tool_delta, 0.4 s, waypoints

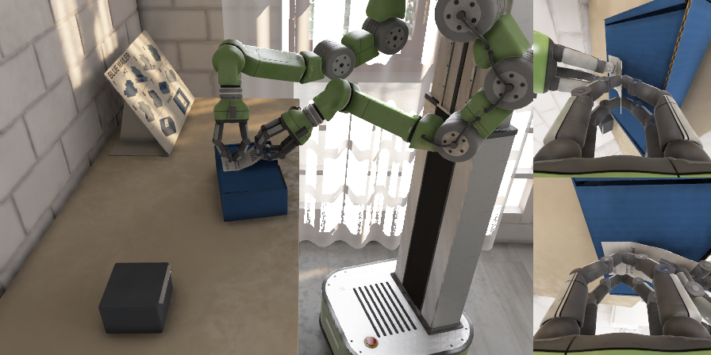R -103 653 1100, -1 92 -38, 98 8 16, 0, tips 18 -6 145, 18 7 145, -18 6 146, -18 -7 146. L -26 643 1111, -83 54 -14, 54 84 9, 0, tips 18 3 146, 18 -6 146, -18 -6 145, -18 4 145. Base. Camera 754, -1 55 84, 100 2 0

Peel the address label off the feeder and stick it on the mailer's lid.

R505502509499500501501t500527483i500463474m500462472r500538473 L500500501500500500501t500475483i500538471m500535474r500465474 B500500500
